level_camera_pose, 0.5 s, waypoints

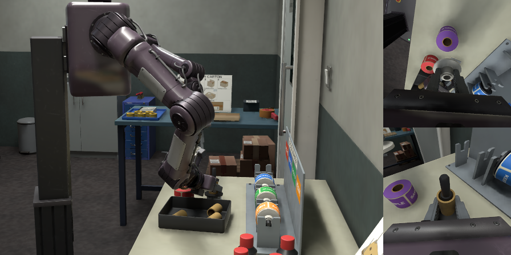R 80 565 1701, 52 46 72, 81 0 -59, 31. L 19 451 1804, 8 94 -33, 97 0 24, 27. Base. Camera 614, 0 20 98, 100 0 0
R520641675552546572581500441031 L505613701508594467597500524027 B500500500

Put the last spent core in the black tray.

R519616673550551570582499442028 L505613701508594466597500524001
